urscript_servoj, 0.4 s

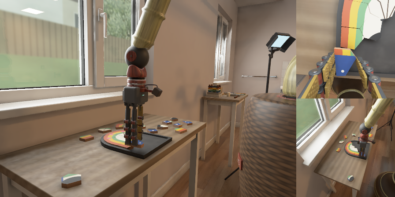R joints 7 21 40 95 0 23 1, 534 -59 63, 1 0 -100, -15 -99 0, 44. Torso joints 314. Camera 296 576 289, 29 -95 -13, -96 -30 2
servoj([0.1179, 0.3724, 0.6973, 1.6591, 0.0081, 0.4036, 0.0229])
rq_move(169)
set_torso([0.314])

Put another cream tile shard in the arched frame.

servoj([0.1398, 0.3689, 0.7082, 1.6705, 0.0023, 0.3861, 0.1074])
rq_move(180)
